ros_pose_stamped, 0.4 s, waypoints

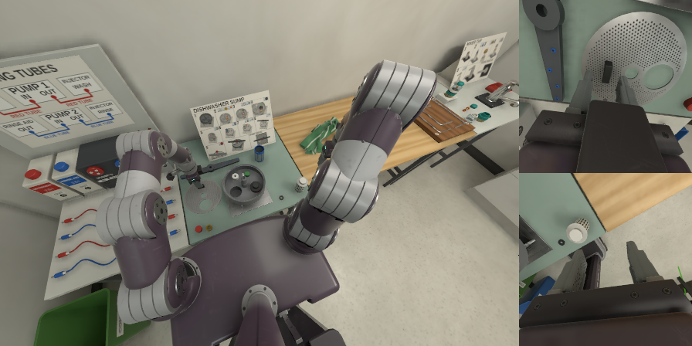R 274 -438 1087, -1 0 -100, -33 -94 0, 63. L 495 120 909, 0 0 -100, -100 2 0, 38. Base. Camera 5 -25 1693, 47 -18 -86, -36 -93 0
right_pose: {position: {x: 0.2735, y: -0.4376, z: 1.0874}, orientation: {x: -0.986, y: 0.169, z: 0.003, w: 0.000}}
right_gripper: {position: 0.0625}
left_pose: {position: {x: 0.4945, y: 0.1198, z: 0.9089}, orientation: {x: 0.701, y: -0.713, z: -0.001, w: 0.001}}
left_gripper: {position: 0.0380}
base: {forward: 0.0000, left: 0.0000, turn_left: 0.000}

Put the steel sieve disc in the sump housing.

right_pose: {position: {x: 0.2734, y: -0.4376, z: 1.0874}, orientation: {x: -0.986, y: 0.169, z: 0.003, w: 0.000}}
left_pose: {position: {x: 0.4934, y: 0.1215, z: 0.8681}, orientation: {x: 0.701, y: -0.713, z: 0.002, w: -0.001}}
base: {forward: 0.0000, left: 0.0001, turn_left: 0.000}
